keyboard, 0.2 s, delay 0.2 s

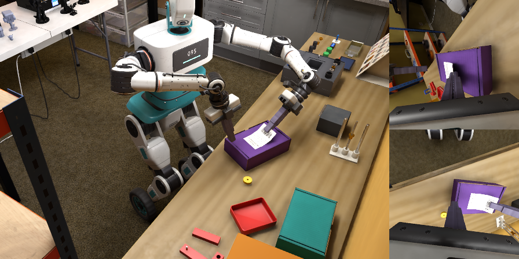R 164 939 1059, 31 95 0, 81 -26 52, 0. L 320 966 1144, -63 67 -40, 56 74 36, 0. Base. Camera 1064, 2 65 76, 100 -2 0

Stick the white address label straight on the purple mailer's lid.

R> d7 f1 w3 L> x1
